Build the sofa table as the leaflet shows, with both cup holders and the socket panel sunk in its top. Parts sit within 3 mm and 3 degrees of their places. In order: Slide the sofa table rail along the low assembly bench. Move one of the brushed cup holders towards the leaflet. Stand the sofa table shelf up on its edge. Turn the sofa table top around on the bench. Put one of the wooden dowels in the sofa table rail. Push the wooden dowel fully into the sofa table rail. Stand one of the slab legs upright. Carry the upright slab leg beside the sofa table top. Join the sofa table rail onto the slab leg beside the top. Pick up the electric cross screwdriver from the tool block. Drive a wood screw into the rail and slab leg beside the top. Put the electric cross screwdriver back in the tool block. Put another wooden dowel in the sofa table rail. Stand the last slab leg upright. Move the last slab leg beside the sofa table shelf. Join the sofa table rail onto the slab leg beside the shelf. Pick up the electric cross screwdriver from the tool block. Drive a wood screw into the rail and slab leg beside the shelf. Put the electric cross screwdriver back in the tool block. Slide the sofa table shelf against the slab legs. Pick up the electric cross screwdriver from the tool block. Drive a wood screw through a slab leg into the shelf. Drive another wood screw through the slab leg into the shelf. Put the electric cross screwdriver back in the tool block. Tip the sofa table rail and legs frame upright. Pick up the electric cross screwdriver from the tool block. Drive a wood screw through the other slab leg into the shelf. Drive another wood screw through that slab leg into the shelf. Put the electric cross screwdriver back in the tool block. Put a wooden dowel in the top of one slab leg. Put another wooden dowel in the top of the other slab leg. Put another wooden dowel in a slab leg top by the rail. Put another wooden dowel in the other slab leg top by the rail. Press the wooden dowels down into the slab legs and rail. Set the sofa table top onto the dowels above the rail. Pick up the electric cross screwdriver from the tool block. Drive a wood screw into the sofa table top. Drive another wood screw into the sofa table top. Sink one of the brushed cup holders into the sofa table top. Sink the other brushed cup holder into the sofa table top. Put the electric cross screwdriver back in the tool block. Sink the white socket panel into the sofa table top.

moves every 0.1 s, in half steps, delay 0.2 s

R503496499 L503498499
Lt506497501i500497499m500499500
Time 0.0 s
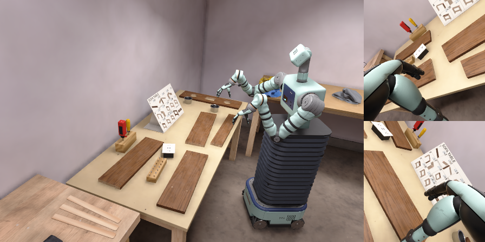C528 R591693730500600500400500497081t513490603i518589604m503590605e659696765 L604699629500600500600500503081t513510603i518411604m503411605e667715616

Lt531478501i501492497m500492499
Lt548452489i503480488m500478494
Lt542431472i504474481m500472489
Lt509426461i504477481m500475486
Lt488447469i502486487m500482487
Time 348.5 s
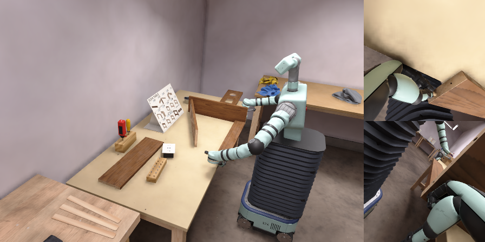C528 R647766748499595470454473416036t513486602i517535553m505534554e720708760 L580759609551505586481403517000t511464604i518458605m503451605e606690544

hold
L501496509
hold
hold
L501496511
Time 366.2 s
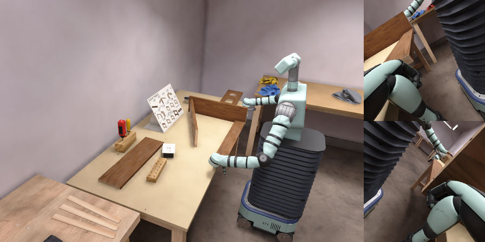C528 R648766751499595469454473416037t513486602i515537558m503533557e720708761 L583772600535593510475520405041t513514602i517465553m507457555e625718552

R496470520502516501500 L501468503501486504500e519500485
R493458527502522501500 L501456503500478506500e530500480
R490448537502528501500 L499444504498472506500
R485440539502532501500 L496434507500468506500
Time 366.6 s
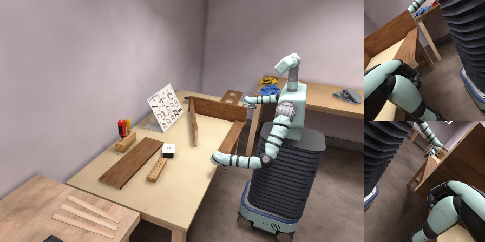C528 R647761755497596471446474420037t513486602i515537558m503533557e722706762 L583767600532594513483519403041t513514602i517465554m507457555e628718550

R483436539504536501500 L494430513499466508500
R482434536504538501500 L493430517499466508500
R479434531503538503500 L490430518500466506500e521496486
R476434524503536503500 L488430524500466506500e513498492
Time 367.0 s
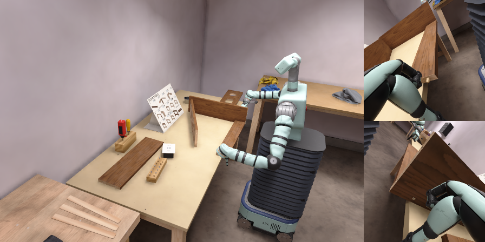C528 R643748764489596475427476436037t513486602i515537558m503533557e728699764 L581753602522596517506517402041t513514602i517465554m507457555e635716543

R472434516504536501500 L485428527499464508500e506496494
R469434511504536501500 L482428530499464508500
R465434503504538501500 L481430534499466508500
R462434494504538501500 L479430537499466508500
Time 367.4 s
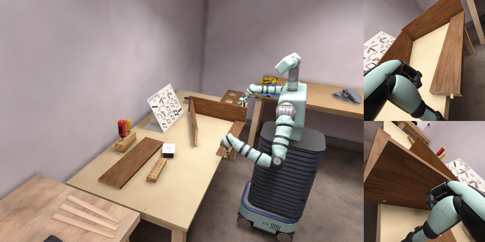C528 R636734769483597482412477459037t513486602i515537558m503533557e732691767 L577737608511597521532516407041t513514602i517465554m507457555e639714540

R458434486503536503500 L476428543499466508500e463496511
R454434479503536503500 L474428546499466508500e451496520
R451434469503536503500 L471430550499464508500e439488525
R447434462503536503500 L468430553499464510500e427482531
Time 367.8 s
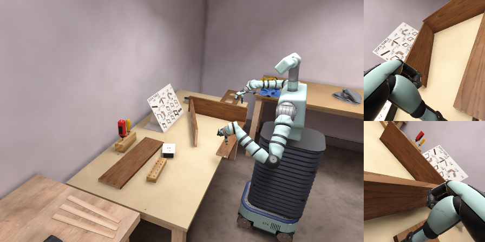C528 R627720768478597491404477485037t513486602i515537558m503533557e732678771 L572722617500598521554518418041t513514602i517465554m507457555e632712541

R445434457504538501500 L467428557499466510500e417476542
R443434454504538501500 L466428560499466508500e411470555
R440434451503538503500 L463430564499466508500e409464567
R441436449503536503500 L463432564501468509500e415462575
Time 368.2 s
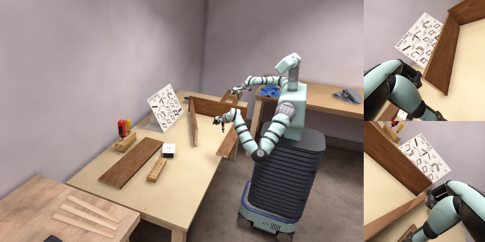C528 R615706760477597501403477511037t513486602i515537558m503533557e721672775 L564707630488598517573521435041t513514602i517465554m507457555e616707548

R450444454501530503500 L468440555502472507500e430466574
R460454460502524501500 L475452544500476506500
R474466469502518501500 L485464533501484504500
R485476481502512501500 L491476522499490502500
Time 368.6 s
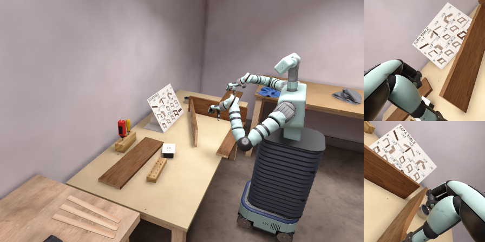C528 R602693750476597508410475535037t513486602i515537558m503533557e699676776 L555693643479597513585525453040t513514602i517465554m507457555e597699564

R493488489 L497486510499496502500
R499494497
hold
hold
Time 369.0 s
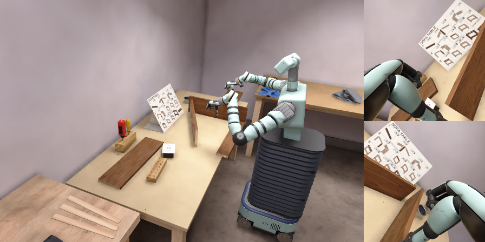C528 R598690746477597511412474541037t513486602i515537558m503533557e687675774 L553689647476597511587526459040t513514602i517465554m507457555e592695572

R503498499
Lt515491503i500501512m500502504
Lt539468499i501487536m498500525
Lt549442485i504447544m494473547
Lt533425468i505415514m493429536
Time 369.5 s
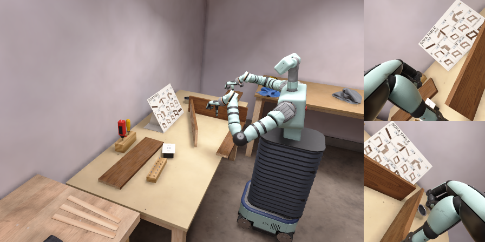C528 R599690747477597511412474541037t513486602i515537558m503533557e688675774 L553689647476597511587526459038t517513603i517466556m507458556e592695571

Lt498428462i504433495m498416506
Lt484454474m503444487
Lt482478488i500492493m504476485
Lt490494499i501498499m502500499
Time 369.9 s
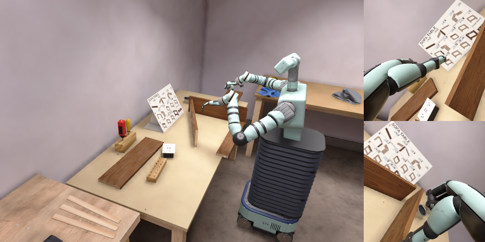C528 R599690747477597511412474541037t513486602i515537558m503533557e688675774 L553689647476597511587526459030t567436575i522391592m499397603e592695571

Lt493504507i502505504m502541516
Lt490511513i502517513m501582499
Lt484516513i501521514m501579464
Lt484512507m502547451
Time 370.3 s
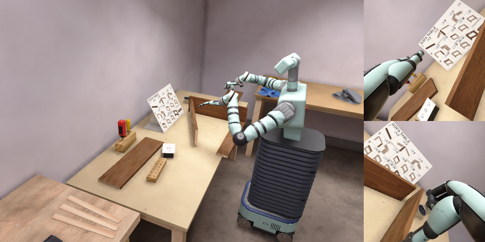C528 R599690747477597511412474541037t513486602i515537558m503533557e688675774 L553689647476597511587526459017t548416567i523385587m503387599e592695571

Lt487508503i500509505m501513467
Lt493503501i500504502
Lt498503501m500500494
Ri500500501 Lt501503500m500499496
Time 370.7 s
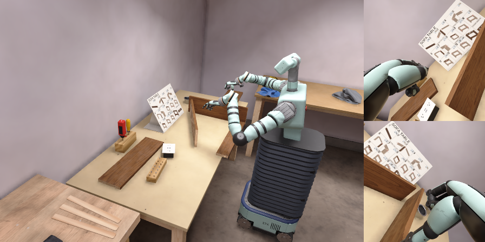C528 R599690747477597511412474541037t513486602i515537558m503533557e688675774 L553689647476597511587526459000t530430578i524406601m505467560e592695571

Rt514509503i501498510m500499505 Lt500502500
Rt538532499i506517534m501507530
Rt549558485i509557537m502545549
Rt533575468i507580512m499585530
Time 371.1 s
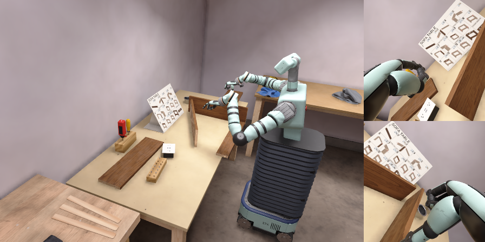C528 R599690747477597511412474541035t517488603i515536561m503533558e688675774 L553689647476597511587526459000t528434579i524407602m505466554e592695571

Rt500571462i503562492m496583500
Ri498528486m502550483
Rt482523487i498508493
Rt490506499i499502499m502501500
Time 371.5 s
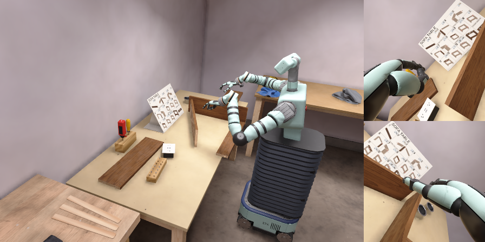C528 R599690747477597511412475541032t567563576i524609592m502607602e688675774 L553689647476597511587526459000t527434579i524407602m505466554e592695571

Rt493496507i501495505m501459516
Rt490489513i502483513m501419498
Rt484484513i502480514m501421463
Rt483488508i501484509m500453451
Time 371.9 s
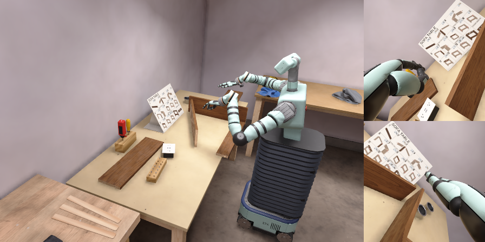C528 R599690747477597511412474541018t549584567i523615587m503613599e688675774 L553689647476597511587526459000t527434579i524407602m505466554e592695571

Rt487493503i500490505
Rm500499489
Rt498498499m500500494
Rt500497500m500501496
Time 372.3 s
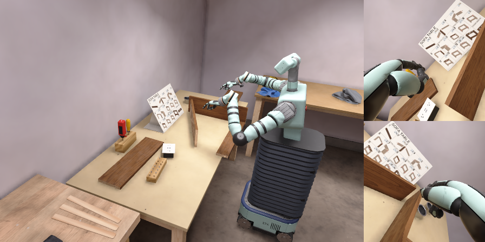C528 R599690747477597511412474541000t529569579i525594601m504533560e688675774 L553689647476597511587526459000t527434579i524407602m505466554e592695571

B501503500
Rt500498501 B502510500
B504517500
B506524501
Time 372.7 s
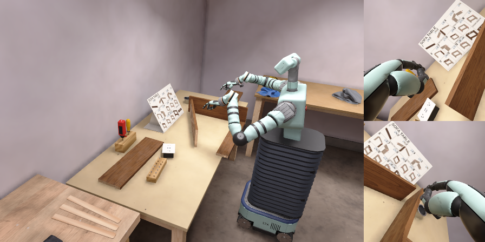C528 R598690747477597511412474541000t528566579i524592602m504534554e687675774 L553689647476597511587526459000t527434579i524407602m505466554e591695571

B508531501
B510538501
B511543501
B512548501
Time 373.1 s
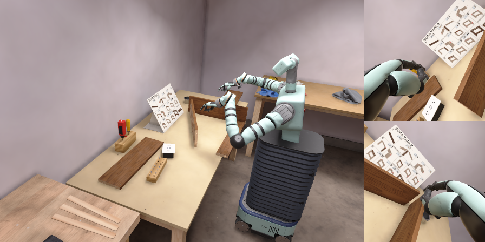C528 R592690738477597511412474541000t528566579i524592602m504534554e680675765 L546689638476597511587526459000t527434579i524407602m505466554e585695562

B513553501
B514557501
B515561502
B516564502
